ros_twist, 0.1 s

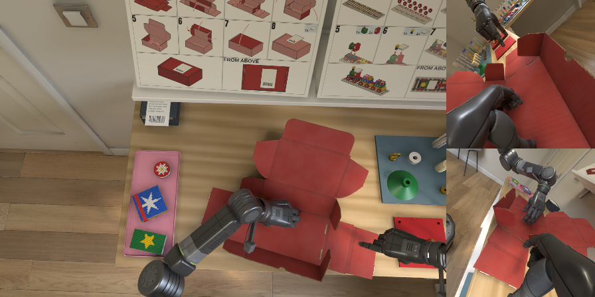R 561 -123 76, 0 9 -100, -5 100 9, 72, tips 15 -12 123, 15 106 123, 6 44 74, -10 39 67, -21 38 60. L 529 177 17, 6 1 -100, -33 95 -1, 70, tips 15 -4 124, 21 -88 125, 4 -89 125, -12 -90 122, -27 -90 109. Base. Camera 317 255 1163, 30 14 -94, 41 -91 -1

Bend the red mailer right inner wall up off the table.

right_twist: {linear: {x: -0.001, y: 0.003, z: -0.093}, angular: {x: 0.00, y: 0.00, z: 0.00}}
right_gripper: {position: 0.070}
right_thumb: {thumb_x: 0.000, thumb_y: 0.041, thumb_z: 0.010}
right_index: {index_x: -0.003, index_y: -0.037, index_z: 0.012}
right_middle: {middle_x: 0.000, middle_y: 0.000, middle_z: 0.000}
right_ring: {ring_x: 0.000, ring_y: 0.000, ring_z: 0.000}
right_little: {little_x: 0.000, little_y: 0.000, little_z: 0.000}
left_twist: {linear: {x: 0.000, y: 0.000, z: 0.000}, angular: {x: 0.00, y: 0.00, z: 0.00}}
left_gripper: {position: 0.069}
left_thumb: {thumb_x: 0.000, thumb_y: 0.000, thumb_z: 0.000}
left_index: {index_x: 0.000, index_y: 0.000, index_z: 0.000}
left_middle: {middle_x: 0.000, middle_y: 0.000, middle_z: 0.000}
left_ring: {ring_x: 0.000, ring_y: 0.000, ring_z: 0.000}
left_little: {little_x: 0.000, little_y: 0.000, little_z: 0.000}
cmd_vel: {linear: {x: 0.000, y: 0.000}, angular: {z: 0.00}}
